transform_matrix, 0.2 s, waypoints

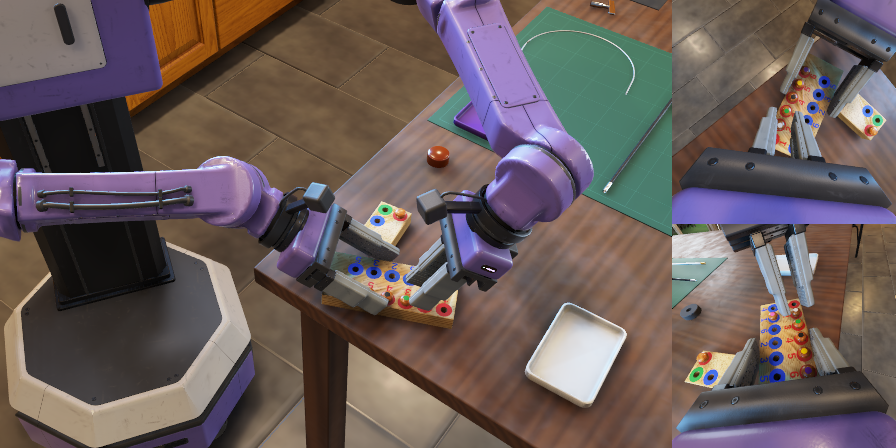R 496 352 829, 46 73 -49, 85 -53 0, 69. L 543 385 852, -14 -48 -87, -96 28 0, 22. Camera 1019 105 1564, -63 23 -74, 33 94 1
right matrix: 0.262 0.846 0.464 0.496 0.420 -0.533 0.735 0.352 0.869 0.002 -0.495 0.829; gripper: 0.069
left matrix: -0.242 -0.960 -0.140 0.543 -0.831 0.280 -0.481 0.385 0.501 0.000 -0.866 0.852; gripper: 0.022

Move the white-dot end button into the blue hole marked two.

right matrix: 0.266 0.846 0.462 0.496 0.426 -0.533 0.731 0.351 0.865 0.002 -0.503 0.827; gripper: 0.059
left matrix: -0.242 -0.960 -0.137 0.546 -0.831 0.279 -0.482 0.384 0.501 -0.003 -0.865 0.841
